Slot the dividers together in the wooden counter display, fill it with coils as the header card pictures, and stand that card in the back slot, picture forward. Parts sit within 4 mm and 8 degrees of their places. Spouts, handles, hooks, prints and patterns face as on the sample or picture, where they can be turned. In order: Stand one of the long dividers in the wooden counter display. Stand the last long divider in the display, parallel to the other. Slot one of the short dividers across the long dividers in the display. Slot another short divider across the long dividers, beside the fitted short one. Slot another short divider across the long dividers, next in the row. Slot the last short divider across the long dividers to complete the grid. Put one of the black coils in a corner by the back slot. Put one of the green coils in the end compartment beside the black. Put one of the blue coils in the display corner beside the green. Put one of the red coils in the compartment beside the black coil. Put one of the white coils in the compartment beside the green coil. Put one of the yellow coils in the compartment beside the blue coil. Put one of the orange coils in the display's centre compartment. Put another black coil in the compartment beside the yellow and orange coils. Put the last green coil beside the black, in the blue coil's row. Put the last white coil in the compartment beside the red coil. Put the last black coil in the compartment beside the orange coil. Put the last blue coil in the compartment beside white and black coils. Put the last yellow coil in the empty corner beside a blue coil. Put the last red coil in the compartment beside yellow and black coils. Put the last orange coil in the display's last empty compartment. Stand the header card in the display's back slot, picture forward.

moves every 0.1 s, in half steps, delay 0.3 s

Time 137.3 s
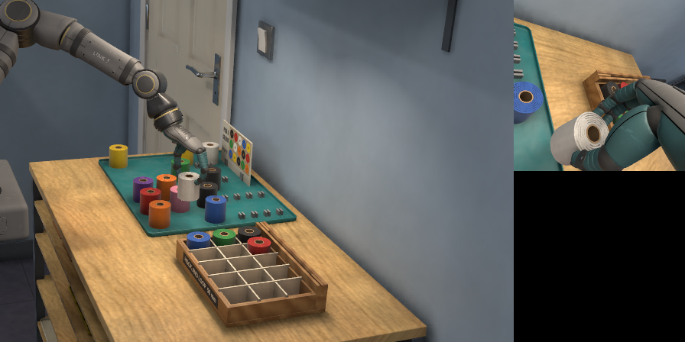C520 R475664685499600501586501449041t513511604i518565605m503565605e381590710

R566496381
R567496379500498500500
R566498379
R557504394
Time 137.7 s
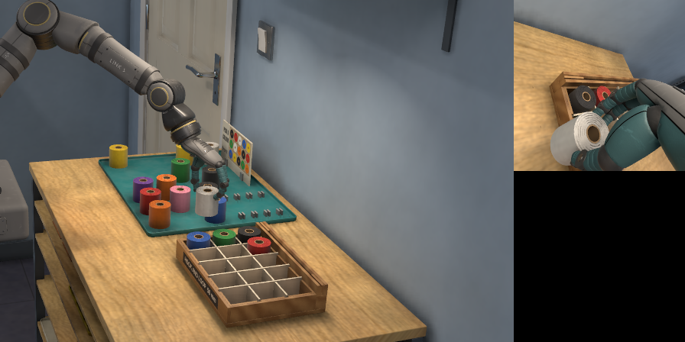C520 R485663667500600500587500450041t513511604i518565605m503565605e391589701

R543520422
R526526453
hold
R504508493
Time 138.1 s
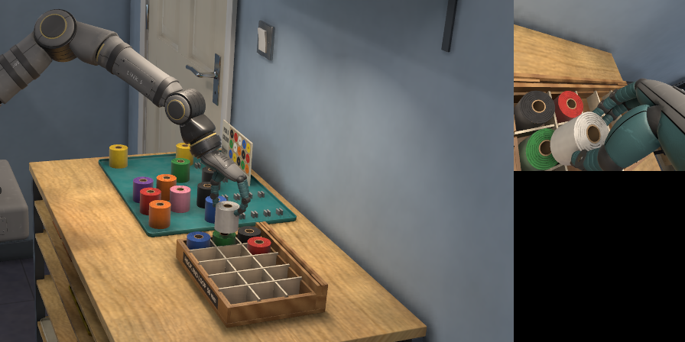C520 R497663645499600500587501451041t513511604i518565605m503565605e406593686

hold
hold
hold
hold
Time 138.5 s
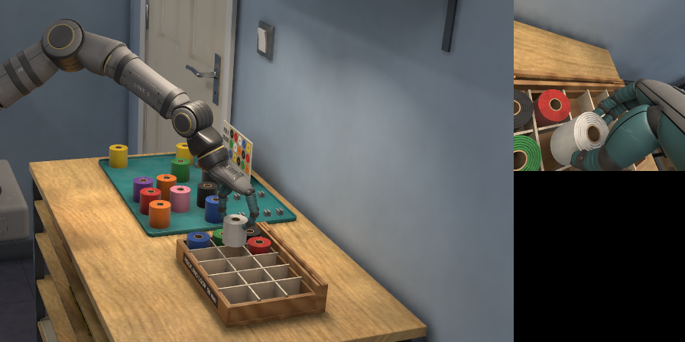C520 R499666641500600500587500451041t513511604i518565605m503565605e408595684

Rt500518497
R498500500
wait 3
R502506501
R502514501e506512507
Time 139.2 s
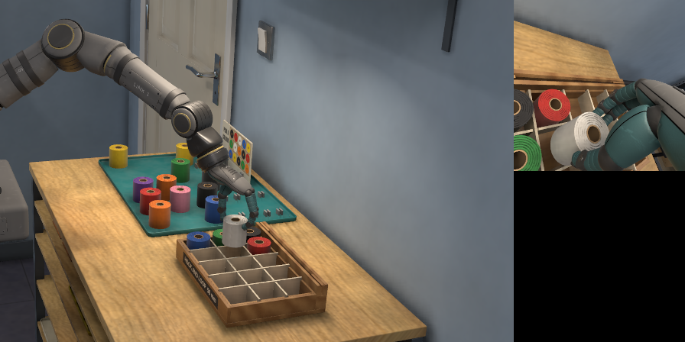C520 R499667641500600500587500451041t512511604i518565605m503565605e408595684

R502526501
R500534502
R500544500
R500550500
R500554500
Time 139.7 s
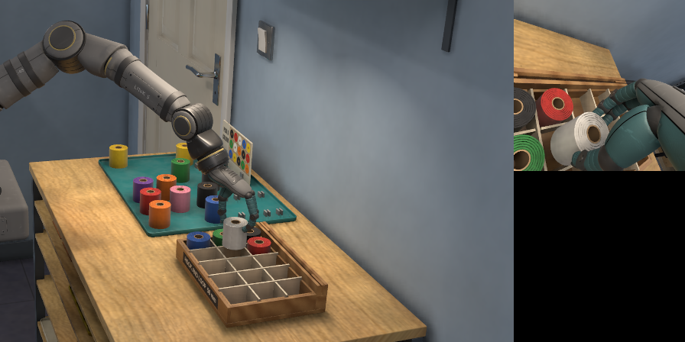C520 R499669642500600500587500451041t512511604i518565605m503565605e408596685

R500548500
R500532500
hold
hold
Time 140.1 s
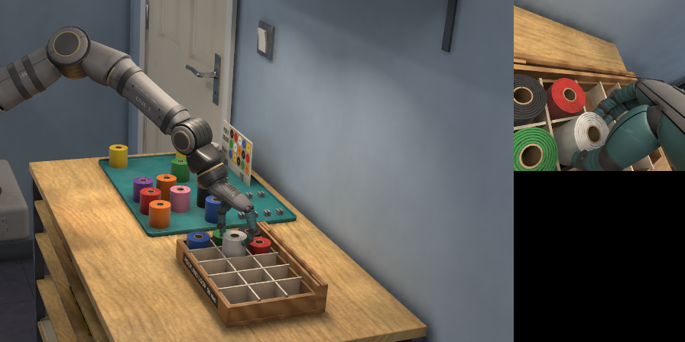C520 R499678642500600500587500451041t512511604i518565605m503565605e411600684

hold
Rt501513499i500491499m500495499
R500498500t500504500i500497500m500498500
Rt500499500i500501500m500501500
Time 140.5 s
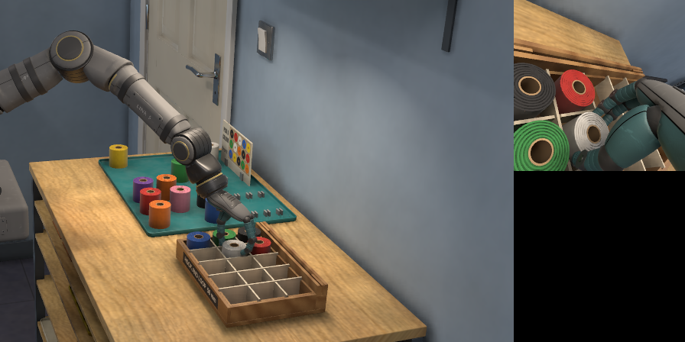C520 R499681642500600500587500451041t512511604i518565605m503565605e411601684

Rt500499500i500501500m500502500
Rt500499500i500502500m500502500
Rt500498500i500502500m500503500
Rt500497500i500504500m500504500
Rt500498500m500504500
R500484500
R499458502t501501500
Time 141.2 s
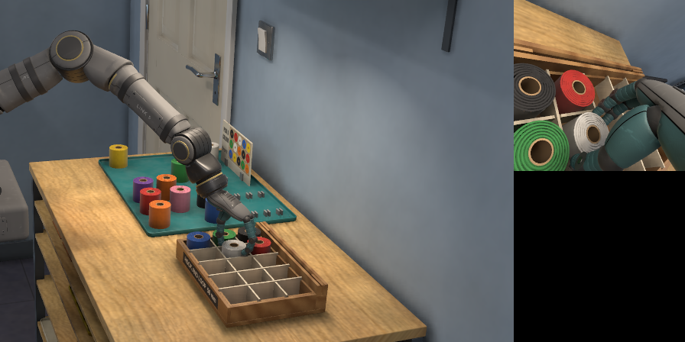C520 R499681642500600500587500451047t512508605i518568606m503568606e411600684

R494442526500492500500t501497500i500504500m501504500
R484444561500482500500
R475460601500470500500t500498500
R470480622500464500500
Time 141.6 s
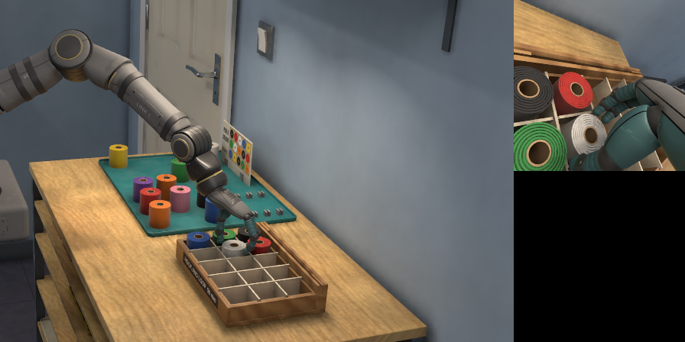C520 R499678642500600500587500451052t512507605i518571606m503571606e411600684

R466494632500462500500
R467500636500462500500
R467502636500460500500
R467502636500460502500
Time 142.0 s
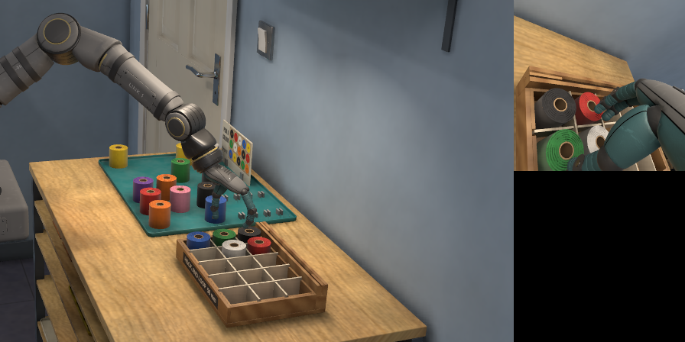C520 R495670658500600500594500466058t513504605i518574606m504575606e401590689

R467502636500460502500e466482521
R467500636500460500500e468488522
R467502636500460500500
R467502636500460500500
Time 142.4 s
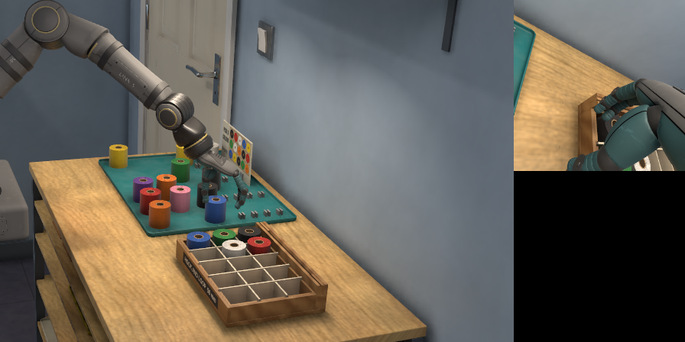C520 R490671678500600500599500486058t513504605i518574606m504575606e396586691

R466502634500462502500
R467500636502462501500
R467500636502460500500
R467500636502460500500
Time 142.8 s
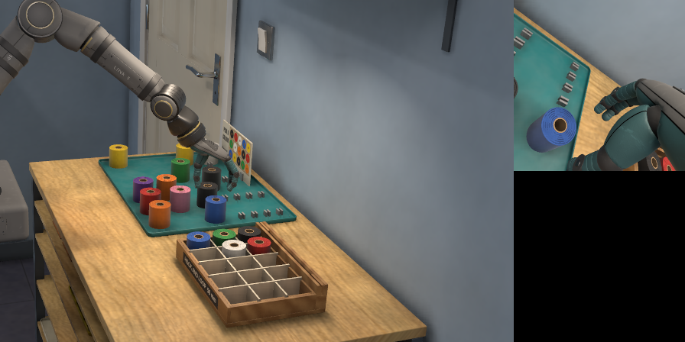C520 R484671701500600499600500509058t513504605i518574606m504575606e391584695

R467502636500460500500
R466502634500460500500
R467502636500460500500
R468500633502460500500
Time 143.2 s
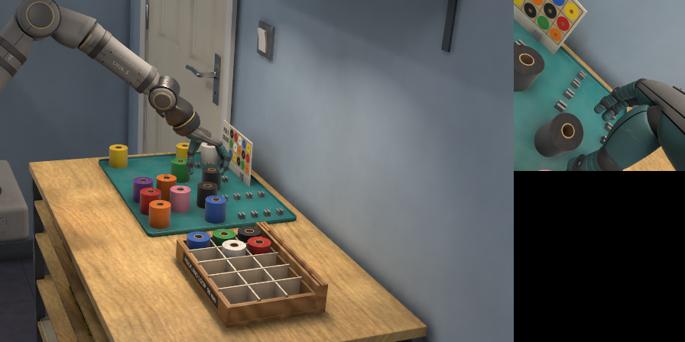C520 R478671727500600500594500534058t513504605i518574606m504575606e389585699

R467502636502462501500
R466502634502462501500e505540540
R467502636500462500500
R467500636500460500500
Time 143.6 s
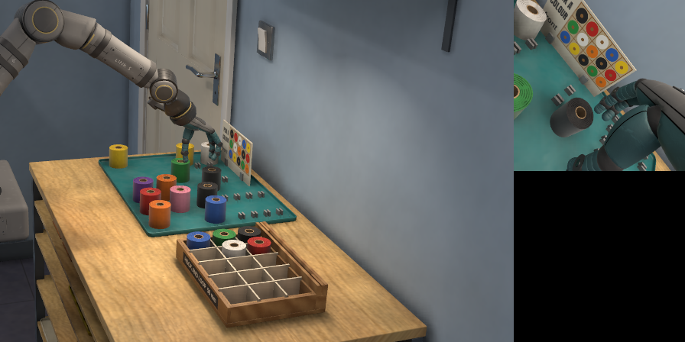C520 R473672747500600499585500553058t513504605i518574606m504575606e389588703

R466502634500460500500
R466500634502460500500
R472508616502466500500
R478522588502474500500
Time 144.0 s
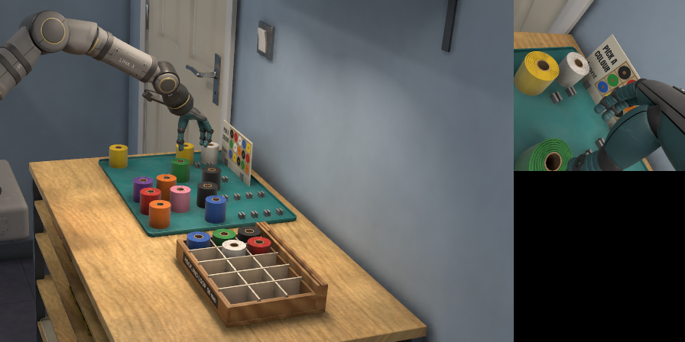C520 R467672770500600499571501570058t513504605i518574606m504575606e390596710

R488526552502484500500
R493520524
hold
hold
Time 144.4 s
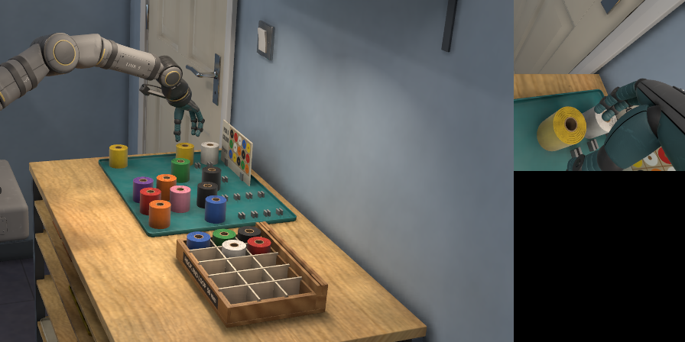C520 R462675792500600499554501584058t513504605i518574606m504575606e394612716

R501498498
hold
R501500498
R501512498
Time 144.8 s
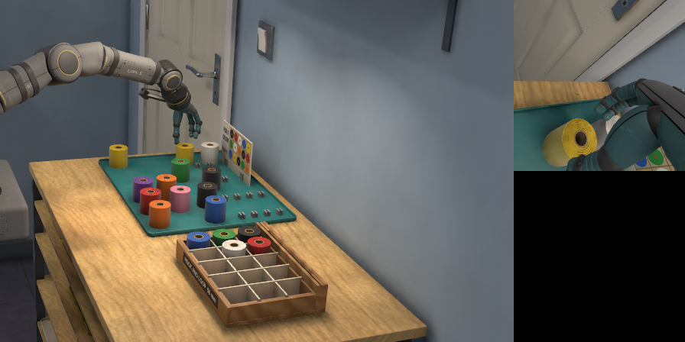C520 R461677794500600500552500585058t513504605i518574606m504575606e395614717

R501524498t500502500i500498500m500497500
R501534498t500504500i500496500m500495500
R502532500t500504500i500496500
R501524498t500504500i500496500m500495500
Rt500504500i500496500m500495500
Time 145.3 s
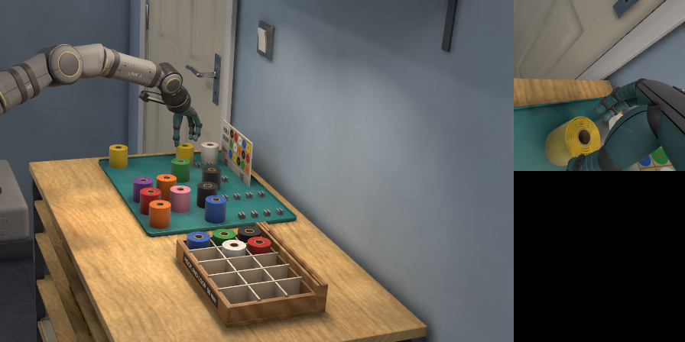C520 R461679794500600500552500585056t513505605i518573606m504573606e395614717

R501502498t500504500i500495500m500495500
Rt500504500i500495500m500494500
Rt500499500i500500499m500499500
Rt500506499i500497499m500498499
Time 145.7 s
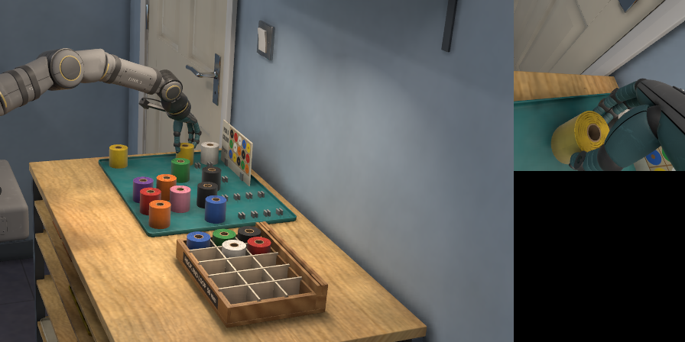C520 R461683794500600500552500585045t513510605i518567606m504566606e396616717

Rt500514498i500493499m500497498
Rt501518497i499490499m500495498
Rt501516498m500494499
Rt501517498i499489499m500492499
hold
